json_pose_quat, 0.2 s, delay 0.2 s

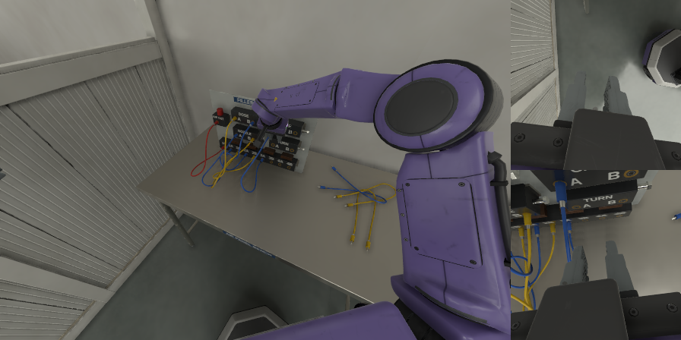R 662 -200 303, 46 -30 -84, -55 -83 0, 25. L 534 567 382, 19 -20 -96, -71 -71 0, 25. Base. Head -11 46. Camera 128 -14 691, 68 -13 -72, -19 -98 0
{"right": {"position": [0.662, -0.200, 0.303], "rotation": [0.082, 0.918, -0.275, 0.272], "gripper": 0.025}, "left": {"position": [0.534, 0.567, 0.382], "rotation": [0.054, 0.915, -0.380, 0.128], "gripper": 0.025}, "base": [0.000, 0.000, 0.000], "head": [-0.194, 0.801]}

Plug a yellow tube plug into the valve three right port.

{"right": {"position": [0.577, -0.256, 0.226], "rotation": [0.057, 0.940, -0.199, 0.272]}, "left": {"position": [0.535, 0.566, 0.382], "rotation": [0.053, 0.915, -0.380, 0.128]}}
